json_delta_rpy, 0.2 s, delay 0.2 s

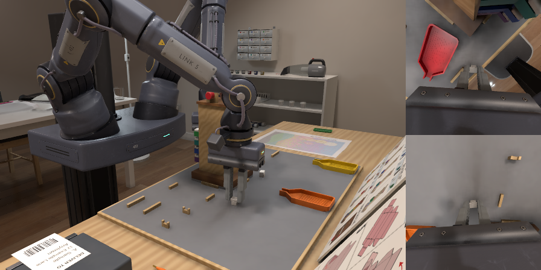R 548 -149 32, 0 0 -100, -99 -12 0, 17. L 349 64 33, 0 0 -100, -83 -55 0, 16. Base. Camera 853 -721 354, -54 80 -28, 83 56 -1

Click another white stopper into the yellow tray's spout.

{"right": {"grip": 0.00}, "left": {"position": {"x": -0.1, "y": -0.6, "z": 10.5}, "grip": 0.00}}
